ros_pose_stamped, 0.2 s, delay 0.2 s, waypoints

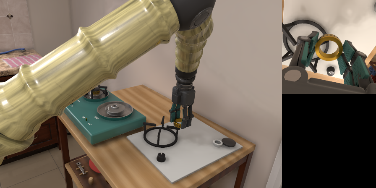R 802 -337 114, -1 -1 -100, -30 -95 1, 54. Camera 19 -689 602, 74 53 -40, 60 -80 3
pose: {position: {x: 0.8022, y: -0.3366, z: 0.1140}, orientation: {x: 0.988, y: -0.152, z: -0.003, w: 0.007}}
gripper: {position: 0.0535}

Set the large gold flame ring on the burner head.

pose: {position: {x: 0.7865, y: -0.2365, z: 0.1252}, orientation: {x: 0.989, y: -0.148, z: -0.004, w: 0.002}}
gripper: {position: 0.0411}
